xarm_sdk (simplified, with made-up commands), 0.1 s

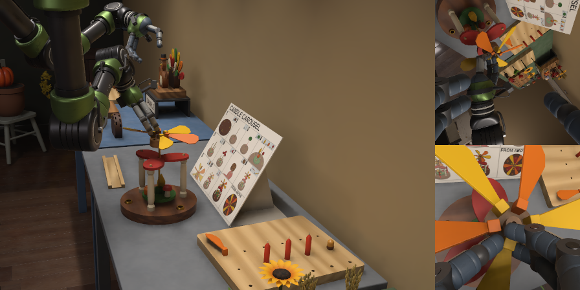R 464 -64 251, 19 -55 -81, -58 -73 36, 2, tips 0 -12 145, 12 5 145, -12 10 147. L 623 130 449, -31 -72 -62, 49 -68 55, 70, tips 0 44 145, 12 -43 146, -12 -43 146. Base. Camera -493 -1123 685, 73 61 -32, 65 -76 3
right.set_servo_cartesian([464.3, -64.5, 251.5, 156.2, -27.5, -27.2])
right.set_gripper_position(16)
right.move_thumb(0.0, -11.7, 144.7)
right.move_index(11.5, 5.5, 144.7)
right.move_middle(-11.5, 10.0, 146.5)
left.set_servo_cartesian([622.9, 129.6, 449.1, 138.4, 34.5, 9.3])
left.set_gripper_position(471)
left.move_thumb(0.0, 44.1, 145.1)
left.move_index(11.5, -43.1, 146.0)
left.move_middle(-11.5, -42.8, 146.2)
base.move(0.0, 0.0, 0.0)

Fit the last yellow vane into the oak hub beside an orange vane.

right.set_servo_cartesian([465.6, -63.2, 252.1, 156.0, -28.7, -32.3])
right.set_gripper_position(0)
right.move_thumb(0.0, -7.6, 142.8)
right.move_index(11.5, 6.3, 144.7)
right.move_middle(-11.5, 1.5, 143.2)
left.set_servo_cartesian([622.6, 129.5, 449.3, 138.4, 34.5, 9.3])
left.set_gripper_position(473)
left.move_thumb(0.0, 44.6, 145.1)
left.move_middle(-11.5, -42.5, 146.2)
